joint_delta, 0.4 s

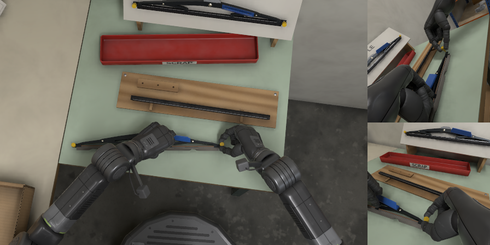R joints 11 35 -31 111 39 -51 44, 422 -96 37, -4 57 -82, 100 7 0, 0, tips 15 35 124, 16 56 125, 7 45 63, -10 42 56, -22 42 51. L joints 13 28 -34 110 41 -52 -13, 410 55 23, 16 -20 -97, -61 75 -25, 0, tips 21 -44 80, 16 -53 126, 6 -43 74, -10 -41 66, -23 -38 60. Torso joints 337. Base. Camera 174 -1 1272, 24 1 -97, 7 -100 0

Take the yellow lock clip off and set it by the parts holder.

R504500501508500490506499t503520492i504480491m500499501r500499501l500500500 L501498501504496487504500t500499500i500501500m500500500r500500500l500500501 B500500500
